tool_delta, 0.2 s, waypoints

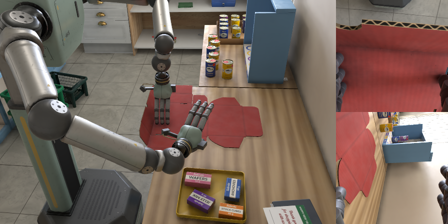R 85 695 888, 47 13 87, 6 -99 11, 126, tips 0 -76 145, 23 74 147, 0 74 147, -23 74 147. L -57 824 1158, 0 100 -1, 12 1 99, 126, tips 0 76 145, 23 -74 147, 0 -74 147, -23 -74 147. Base. Camera 1642, -3 58 81, 100 5 0

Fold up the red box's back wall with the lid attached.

R478471512498504499499t500500500i500500500m500500500r500500500 L501500506500494500500t500499501i500500500 B500500500
